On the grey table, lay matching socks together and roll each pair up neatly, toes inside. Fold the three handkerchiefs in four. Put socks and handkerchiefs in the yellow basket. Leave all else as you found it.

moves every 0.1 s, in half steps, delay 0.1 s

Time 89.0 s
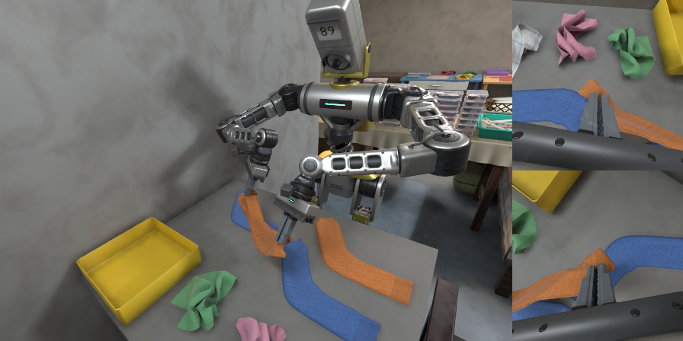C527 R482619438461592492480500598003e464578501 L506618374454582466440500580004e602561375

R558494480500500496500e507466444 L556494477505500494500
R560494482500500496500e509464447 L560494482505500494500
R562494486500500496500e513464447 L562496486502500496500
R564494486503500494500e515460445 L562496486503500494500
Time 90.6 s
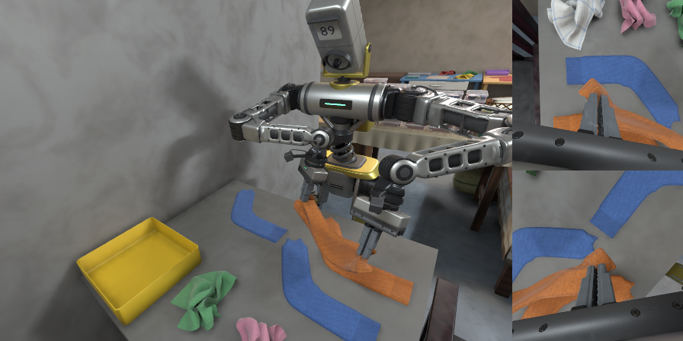C527 R531618421474597495481500598003e483563462 L555617357466591475441500581004e645555377

hold
hold
hold
hold
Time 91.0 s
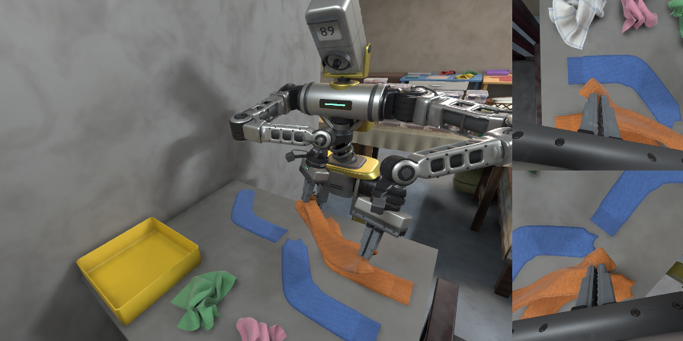C527 R531618421474597495481500598003e484563461 L556617357466591475441500581004e645556377

R498506500 L500506500
R498512502 L500514500
R496524502 L498526500
R496532502500498500500 L498534500
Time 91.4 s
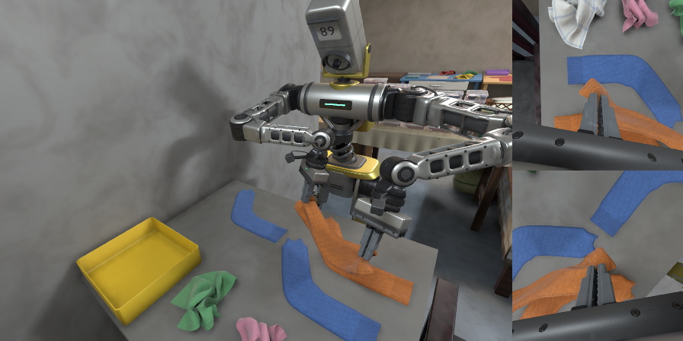C527 R531619421474597495481500598003e484564461 L555618357466591475441500581004e645556377

R498536500 L498538502
R500534500 L500538500
R506534503500500498500 L506536503
R512534505500500496500 L512534505
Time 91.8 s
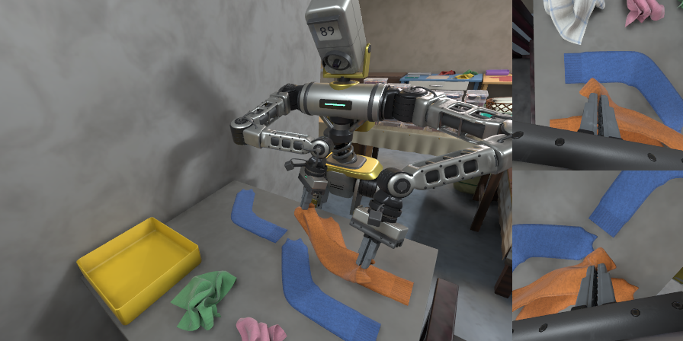C527 R531626421474597495480500598003e484567462 L555625357466591475441500581004e644559377

R519534508500500496500 L518532506
R523532508500500496500 L523532508
R525530509500500496500 L525530511
R525528509500500496500 L525530511
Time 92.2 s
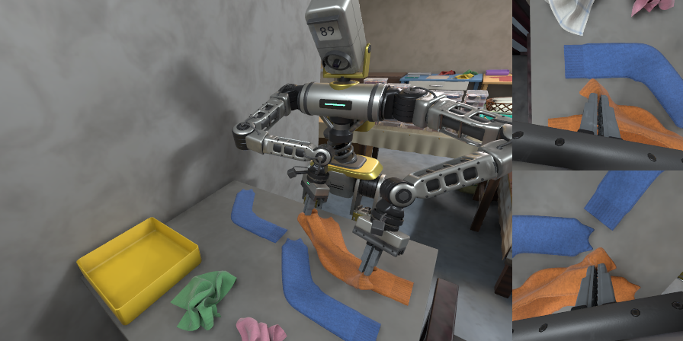C527 R534634423477597495480500598003e485572462 L559633358466591475441500581004e646561378

R525528511500500496500 L525528509
R527526511500500496500 L527526509
R529524511500500496500 L529524511
R529524511500500496500e515514495 L529524513
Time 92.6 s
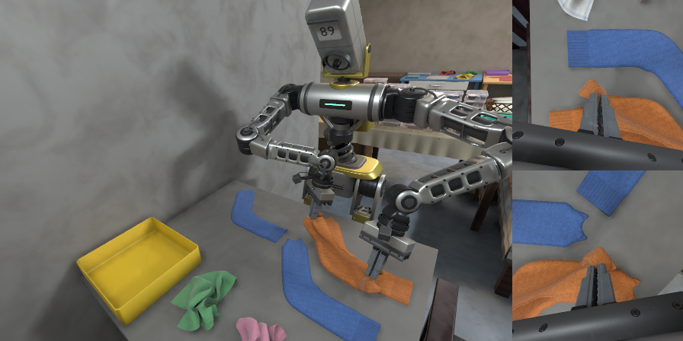C527 R540640425480598496480500598003e488577462 L564639360466591475441500581004e650563380

R529524511503500494500e515512495 L529522511
R529522511 L529522511
R529520511500500496500 L531522511
R531520513500500496500 L531522513
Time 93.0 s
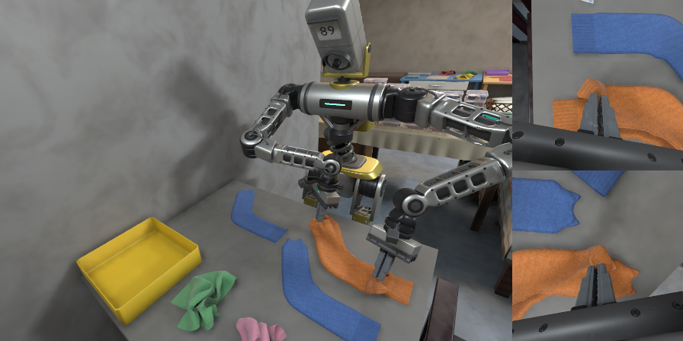C527 R546645427483598497480500598003e492580461 L570644363466591475441500580004e654563382

R531520513500500496500 L531520511
R529520511500500496500 L529518511
R523514508 L523514508
R516508506500500498500 L516510506
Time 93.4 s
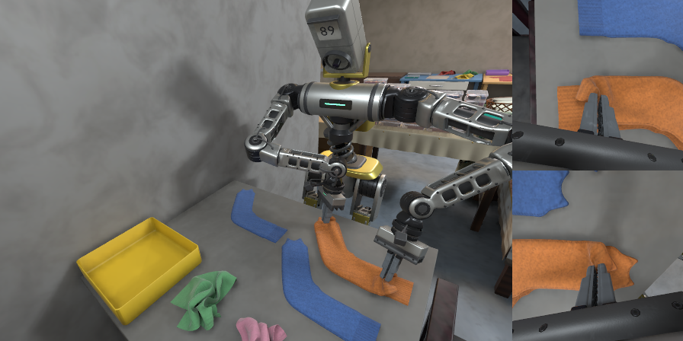C527 R552649430486599497480500598003e495584461 L577649365466591475441500581004e658563385

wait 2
R500500500
hold
L500500500
R502502500 L502502500
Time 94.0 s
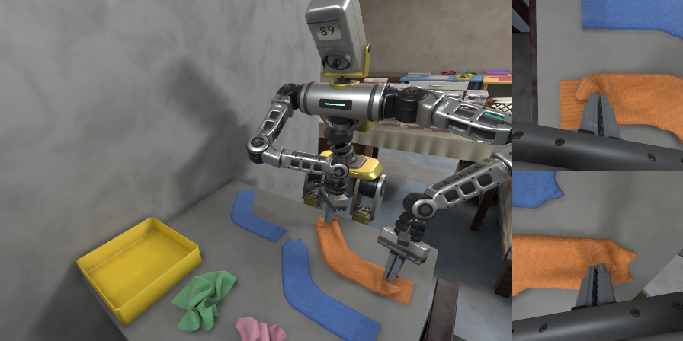C527 R554650430487599497480500598003e496585460 L579650366466591475441500581004e660563385

R504506500500500498500 L504504502
R508510503502500496500 L508508503
R510514503502500496500 L510512503
R512516503500500496500 L510514503
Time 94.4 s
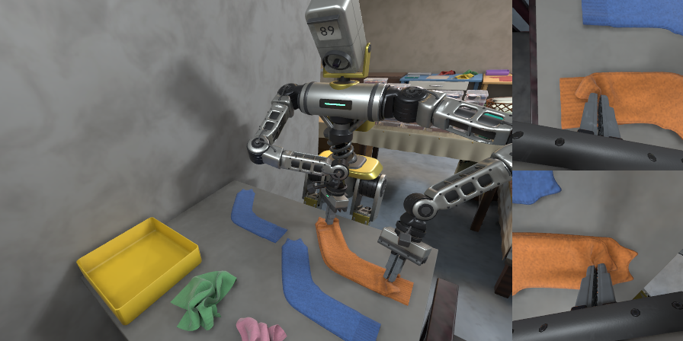C527 R556652431488599498480500598003e497586461 L580651367466591475441500581004e660563386

R514516503500500496500 L510514505
R510510503500500496500 L508510503
R506506503 L506506501
R502504500500500498500 L504504500
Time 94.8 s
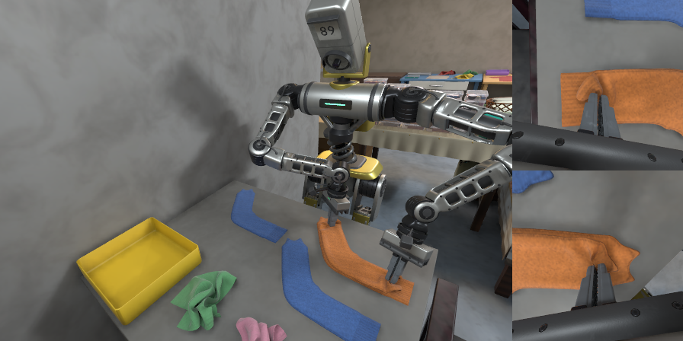C527 R558654431491600498480500598003e498588461 L582654367466591475441500581004e661564386

hold
L500502500
hold
hold
hold
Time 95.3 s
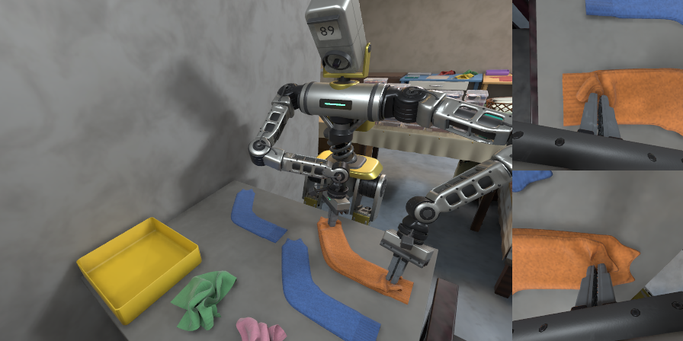C527 R558655431491600498480500598003e498588462 L582654367466591475441500581004e661564386

hold
R500502502500500500540 L500500500500500500540
R499500508500500500540 L505500494500500500540
R499500514500500500528 L507500489500500500540
R496500516 L509500487500500500512
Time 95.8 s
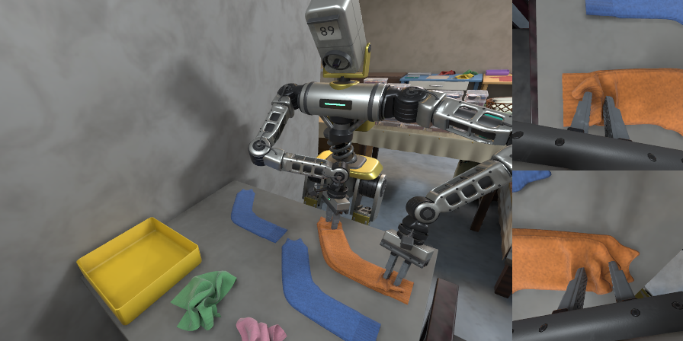C527 R558655432491600498480500598043e498588462 L582654367466591475441500581034e661564386

R496500516 L509500487
R497500512 L509500489
R497502510 L507500491
L503502494
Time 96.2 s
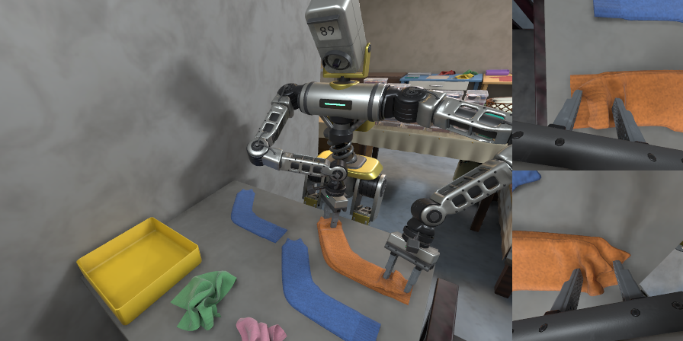C527 R557655435491600498480500598046e496589463 L584654364466591475441500581046e662563387

R500500502
hold
hold
hold
R501500506 L504500496
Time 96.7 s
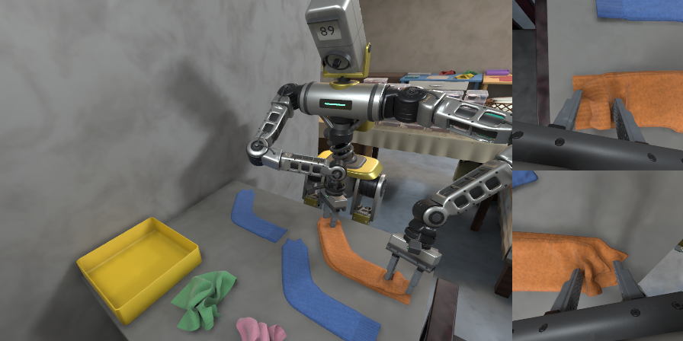C527 R557655436491600498480500598046e496589464 L585654364466591475441500581046e662563387

R501500514 L511500491
R501498526 L522498480
R502498536 L529496471
R502498540 L534498465
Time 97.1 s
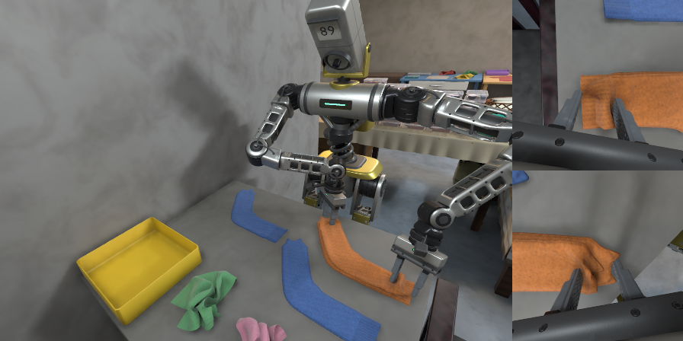C527 R557655440491600498480500598046e495590464 L588654361466591475441500581046e663562388

R502496536 L533496467
R503486528 L529486473
R502474520 L522474480
R499464510 L511462487
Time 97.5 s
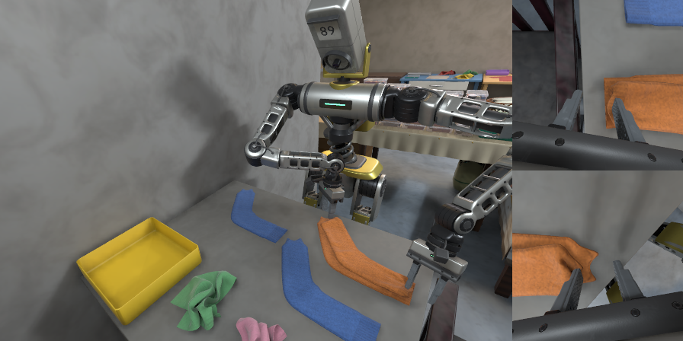C527 R558653447491600498480500598046e493591466 L594652354466591475441500581046e667560390

R493458505e491478491 L504458496
R490458501 L500458500
R486460497 L500460502
R480460494 L496460502
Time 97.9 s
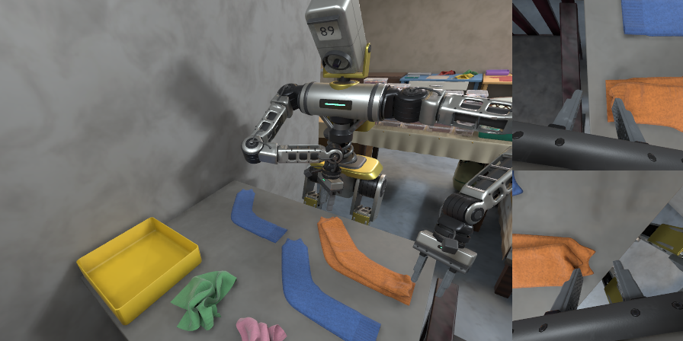C527 R557645448491600498480500598046e491587465 L596644353466591475441500581046e670557393

R473462491 L495462506
R469464485 L491464507
R468466483 L489466509
R473474485 L491474509
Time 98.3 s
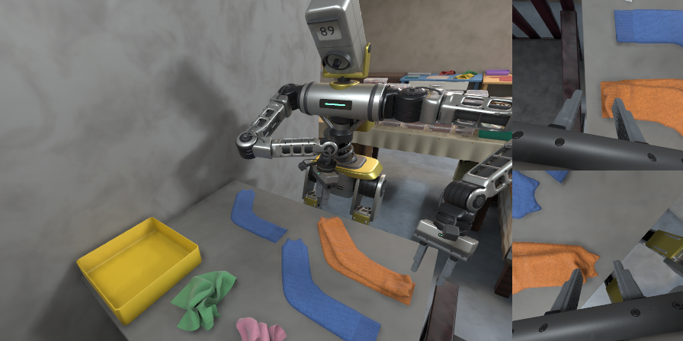C527 R551636445491600498480500598046e487582466 L594635355466591475441500581046e673555395

R481484490 L493484507
L496494504
R498498498
R500500500
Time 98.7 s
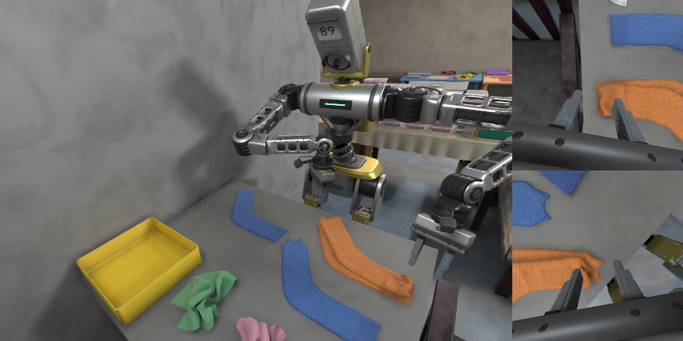C527 R547633444491600498480500598046e484579467 L593632356466591475441500581046e673555396

L500500500
R500500498500500500540
R501500490500500500540
R502502478500502500540
R504504456500504498518
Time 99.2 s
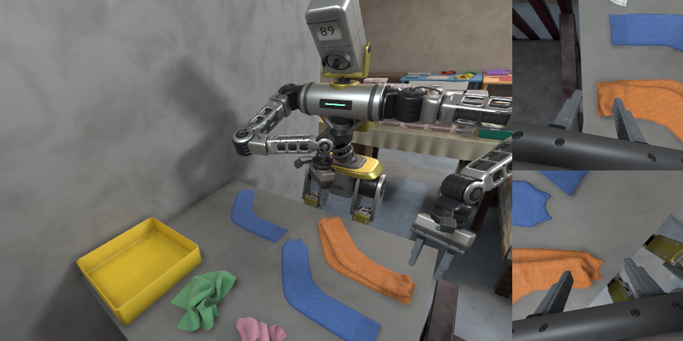C527 R547633443491600498480500598076e484579467 L593632356466591475441500581046e673555396

R508508438500504498500
R509512433502504498500
R508516435500504500500e527494474
R508518437500504500500
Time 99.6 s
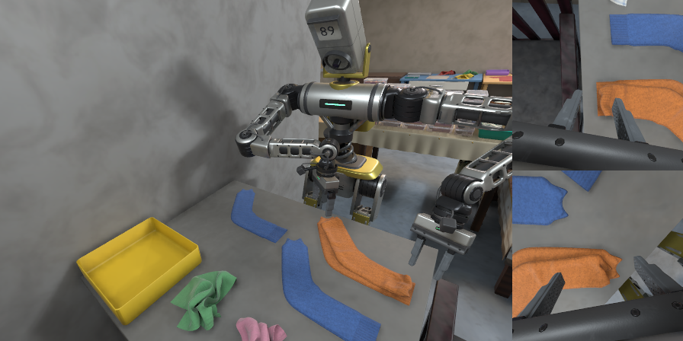C527 R549634431492600499483499599104e488579463 L593632356466591475441500581046e673555396

R510522439500506498500
R512524441498506498500
R512526443498504498500
R514534443498504498500
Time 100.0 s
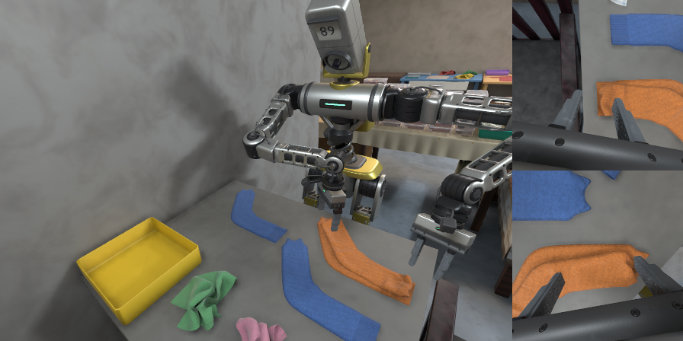C527 R551639418493600500487499599104e495580458 L593632356466591475441500581046e673555396

R515542445498504498500
R512548459500504498500
R508552477
R503544492
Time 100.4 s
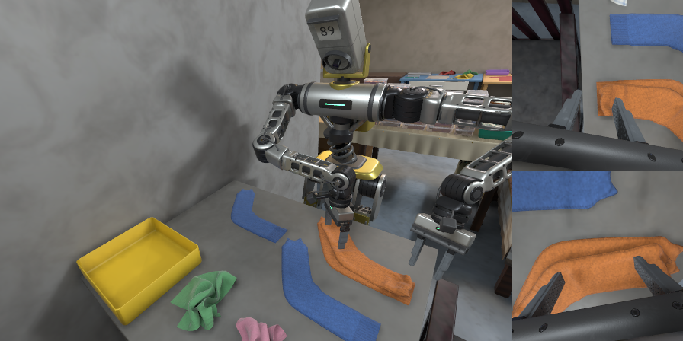C527 R554647407495600500490499599104e504583455 L593632356466591475441500581046e673555396

R500530498
hold
R500504500
hold
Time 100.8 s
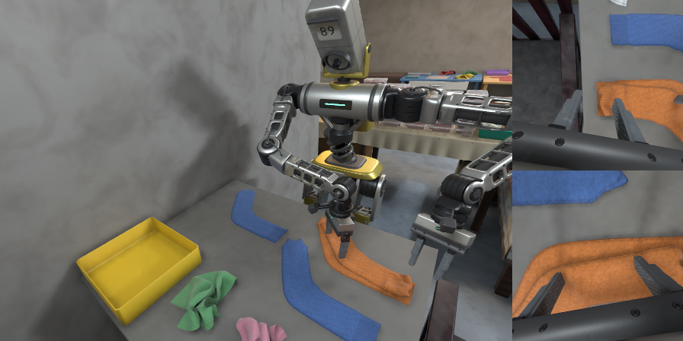C527 R554654406495600500490499600104e507586456 L593632356466591475441500581046e673555396

hold
R500502500
R500504500
R500506500
hold
